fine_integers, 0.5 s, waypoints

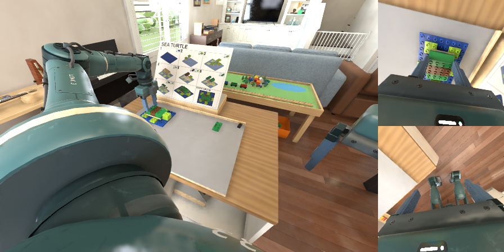R 352 -8 247, 0 0 -100, 0 -100 0, 110. L 315 690 66, 1 -1 -100, 91 41 0, 56. Base. Head 52 40. Camera 81 67 465, 47 60 -64, 79 -61 0
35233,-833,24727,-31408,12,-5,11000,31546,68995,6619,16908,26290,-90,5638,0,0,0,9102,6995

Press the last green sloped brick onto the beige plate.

35239,-825,24727,-31409,13,-3,11000,31675,69011,4947,16904,26283,-68,4653,-1,-5,0,9094,6995
